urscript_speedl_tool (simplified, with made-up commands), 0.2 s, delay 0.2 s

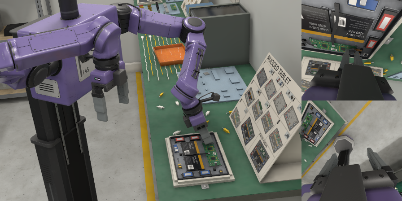R -148 549 1022, 0 100 0, -49 0 -87, 94. L 132 839 1280, 34 94 2, -7 0 100, 18. Base. Camera 882, -4 46 88, 100 8 0

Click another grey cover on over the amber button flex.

right: speedl(in_tool([0.000, 0.000, 0.000, 0.00, 0.00, 0.00]), a=5)
right: rq_move(0)
left: speedl(in_tool([0.004, 0.001, 0.015, 0.00, 0.00, 0.00]), a=5)
left: rq_move(214)
set_base([0.000, 0.000, 0.00])
